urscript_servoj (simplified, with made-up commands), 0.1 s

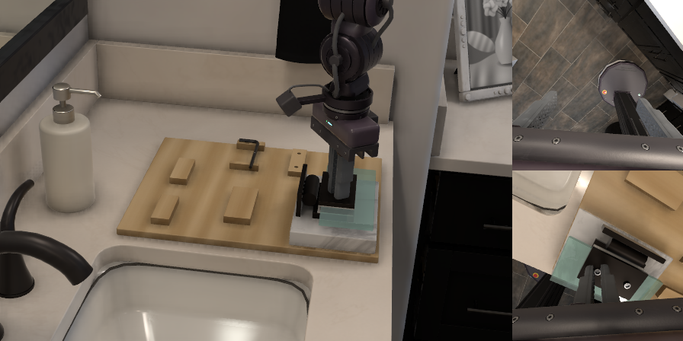R joints 27 117 -59 135 -53 -2 122, 236 -413 81, 0 0 -100, -11 -99 0, 8. L joints 7 138 18 128 -71 51 142, 343 297 351, 0 0 -100, 0 -100 0, 110. Torso joints 835. Base. Camera 897 430 697, -46 -74 -49, -86 51 3
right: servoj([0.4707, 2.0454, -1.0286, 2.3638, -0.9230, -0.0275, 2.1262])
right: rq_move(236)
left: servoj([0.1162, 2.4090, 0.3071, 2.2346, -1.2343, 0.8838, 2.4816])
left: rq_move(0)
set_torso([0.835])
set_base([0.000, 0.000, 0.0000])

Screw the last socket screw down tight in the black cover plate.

right: servoj([0.4713, 2.0478, -1.0287, 2.3640, -0.9216, -0.0275, 2.1215])
right: rq_move(152)
set_base([0.000, 0.000, 0.0001])
